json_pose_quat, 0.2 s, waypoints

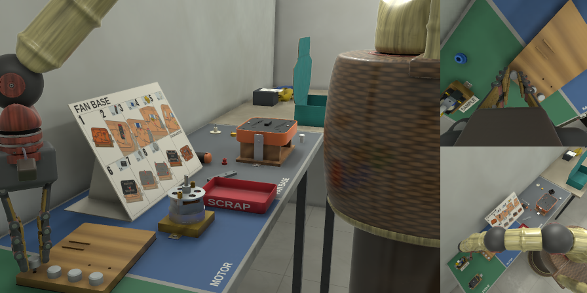R 505 589 52, 0 1 -100, -49 -87 -1, 19. Base. Camera -88 995 414, 49 -83 -27, -86 -51 0
{"arm": {"position": [0.505, 0.589, 0.052], "rotation": [0.007, -0.967, 0.254, 0.002], "gripper": 0.019}, "base": [0.000, 0.000, 0.000]}

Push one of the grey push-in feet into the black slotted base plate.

{"arm": {"position": [0.504, 0.579, 0.089], "rotation": [0.004, -0.967, 0.254, 0.001], "gripper": 0.014}}
